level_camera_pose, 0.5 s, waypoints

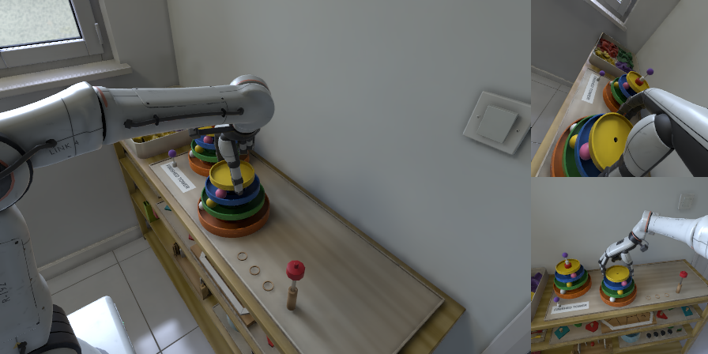R -84 506 685, 2 100 2, -33 -1 94, 121, tips 20 -7 177, 34 134 178, 9 135 178, -14 61 79, -31 60 72. Base. Camera 663, 1 61 79, 100 -2 0
R479627421502600502467499594121t500500500i500500500m500500500r500500500l500500500 B500500500

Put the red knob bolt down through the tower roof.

R479620421502600502467499595132t501497500i500508500m500508500r500497509l501496510
